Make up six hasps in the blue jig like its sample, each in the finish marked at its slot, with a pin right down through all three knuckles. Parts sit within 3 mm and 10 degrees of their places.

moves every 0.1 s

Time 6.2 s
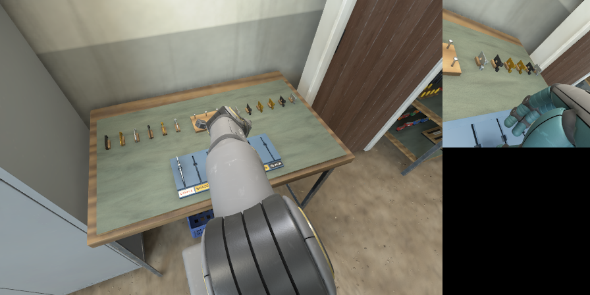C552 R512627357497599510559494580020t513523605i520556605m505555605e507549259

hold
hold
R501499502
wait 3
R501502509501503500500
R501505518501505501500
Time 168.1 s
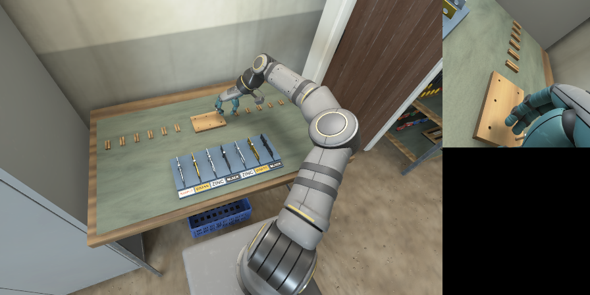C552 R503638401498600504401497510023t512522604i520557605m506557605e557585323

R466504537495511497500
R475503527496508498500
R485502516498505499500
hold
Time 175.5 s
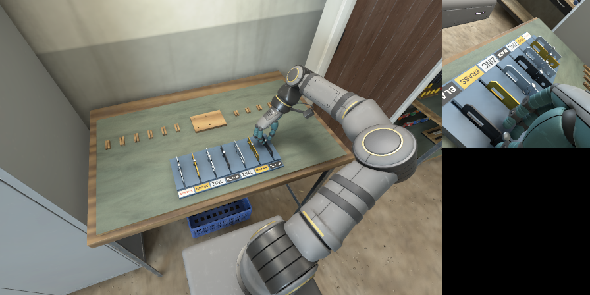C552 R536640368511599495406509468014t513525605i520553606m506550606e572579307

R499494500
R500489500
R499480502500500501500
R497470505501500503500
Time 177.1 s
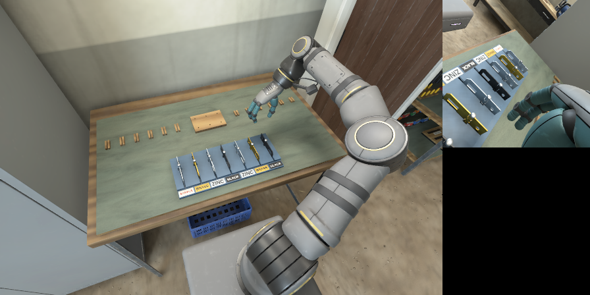C552 R531621375500600500405500468040t513513605i520566605m505565606e568577310

hold
hold
hold
hold
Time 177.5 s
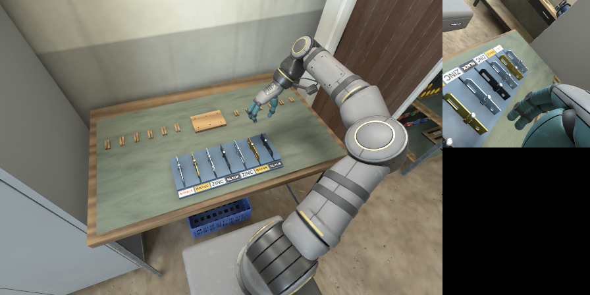C552 R531621375500600500405500468040t513513605i520566605m505565606e568577310

done
